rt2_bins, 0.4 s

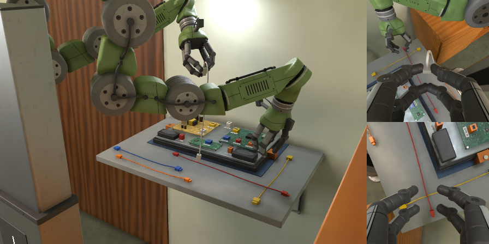R 433 -407 135, 8 25 -96, 96 -29 0, 30, tips 19 -23 147, 18 23 147, -18 23 147, -18 -23 147. L 418 -177 348, -34 -55 -76, -85 53 0, 6, tips 18 9 145, 18 -13 145, -18 -4 145, -18 4 145. Base. Camera -490 -776 618, 74 55 -38, 59 -81 0

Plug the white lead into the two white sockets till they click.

0 128 128 128 128 128 128 194 128 128 128 128 128 128 128 128 128 128 128 128 128 129 129 128 128 128 255 128 128 128 128 128 128 128 128 128 128 128 128 128 128 128
